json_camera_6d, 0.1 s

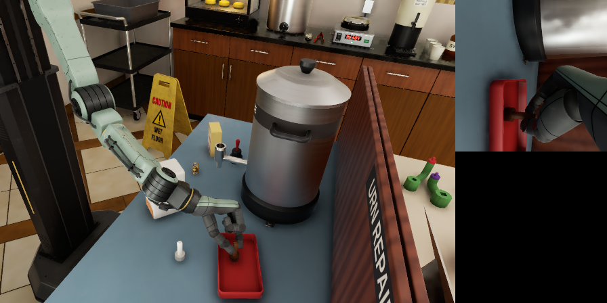R 20 251 818, 42 91 -3, 79 -35 51, 3, tips 19 40 148, 22 70 150, 8 55 76, -14 51 67. Camera 726, 7 -82 -56
{"arm": {"position": [0.020, 0.251, 0.818], "rotation": [-0.454, 0.236, 0.859, 0.785, -0.350, 0.511], "gripper": 0.003, "thumb": [0.019, 0.040, 0.148], "index": [0.022, 0.070, 0.150], "middle": [0.008, 0.055, 0.076], "ring": [-0.014, 0.051, 0.067]}}

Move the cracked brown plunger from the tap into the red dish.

{"arm": {"position": [0.020, 0.252, 0.819], "rotation": [-0.454, 0.235, 0.859, 0.785, -0.350, 0.511], "gripper": 0.007, "thumb": [0.019, 0.037, 0.148], "index": [0.021, 0.073, 0.150], "middle": [0.008, 0.054, 0.076], "ring": [-0.014, 0.051, 0.067]}}
